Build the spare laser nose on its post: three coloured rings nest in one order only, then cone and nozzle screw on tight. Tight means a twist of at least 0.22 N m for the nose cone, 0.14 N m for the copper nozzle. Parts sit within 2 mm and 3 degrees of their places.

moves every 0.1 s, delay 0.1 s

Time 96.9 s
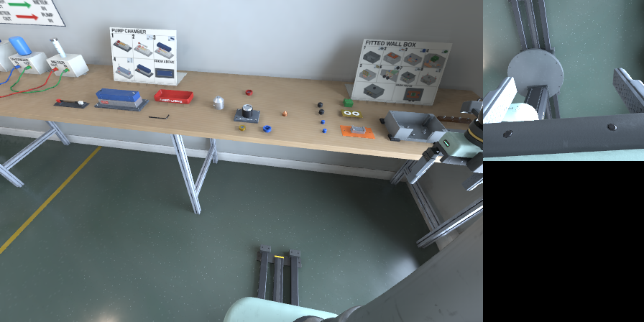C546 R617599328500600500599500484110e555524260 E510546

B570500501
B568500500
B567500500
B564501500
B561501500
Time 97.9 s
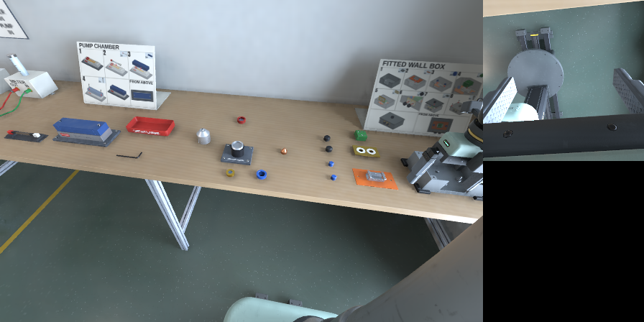C546 R617599328500600500599500484110e555524262 E510546

B538500500
B533500500
B528500500
B523500500
B517500500
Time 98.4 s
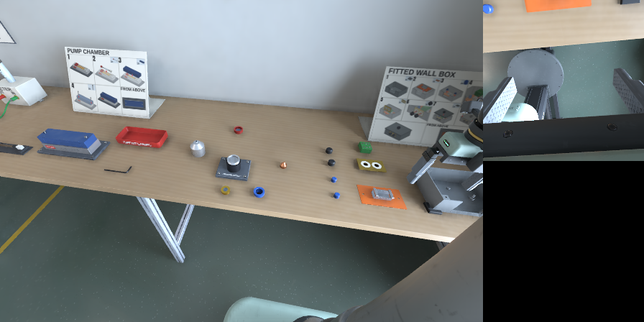C546 R617599328500600500599500484110e555524263 E510546

B512500500
B507500500
hold
hold
hold
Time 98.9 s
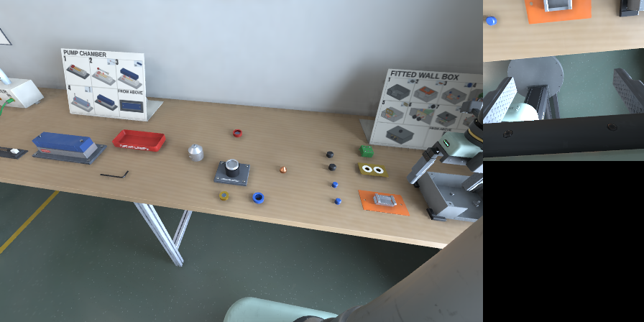C546 R617599328500600500599500484110e555524264 E510546

hold
R492502508501500500500
R482503516
R474505524501500499500
R468507530502500499500
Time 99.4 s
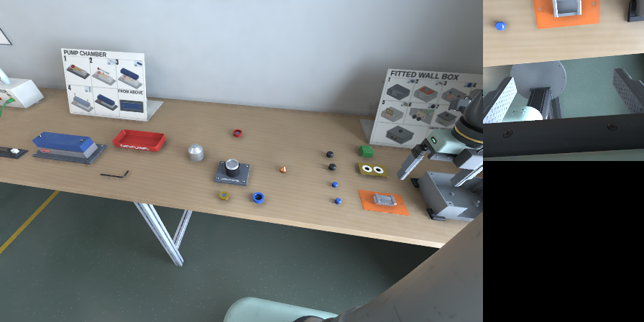C546 R612600333500600501599500484110e554524264 E510546

R463508534502500500500
R462508535502500500500
R461509535502500500500
R461509536502500500500
R461509536502500500500
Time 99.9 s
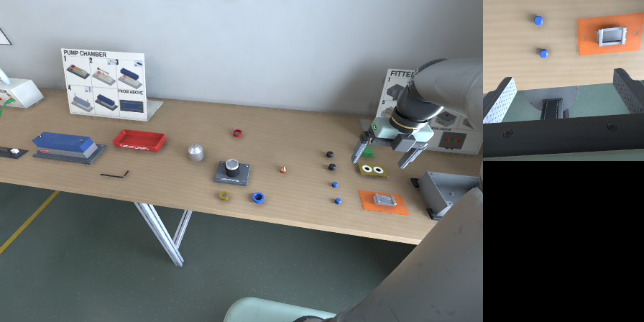C546 R591605352501600504599500484110e553524269 E510546

R461509536502500500500
R462509535502500500500
R462509535502500500500
R461509535502500500500
R461510535502499500500
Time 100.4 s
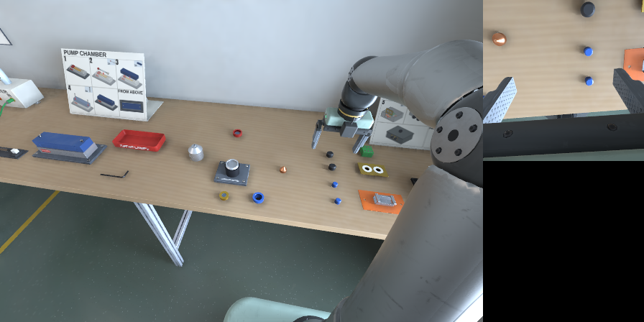C546 R569610371501600507599500484110e553527280 E510546

R462511535502499500500
R462511535503500500460
R462510536503500500460
R462510535502500500466
R462512535502500500500
